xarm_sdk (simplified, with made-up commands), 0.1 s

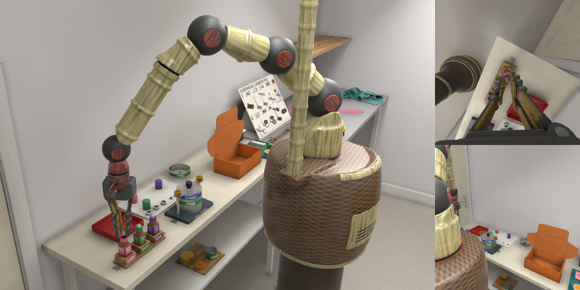R 297 614 125, 0 1 -100, 70 71 0, 14. Base. Camera -751 1131 913, 69 -60 -40, -65 -76 1
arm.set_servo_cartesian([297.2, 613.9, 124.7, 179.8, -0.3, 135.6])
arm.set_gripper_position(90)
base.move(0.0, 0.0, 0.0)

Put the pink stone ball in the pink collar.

arm.set_servo_cartesian([296.4, 614.0, 119.4, 179.8, -0.4, 135.5])
arm.set_gripper_position(2)
base.move(0.0, -0.1, 0.0)
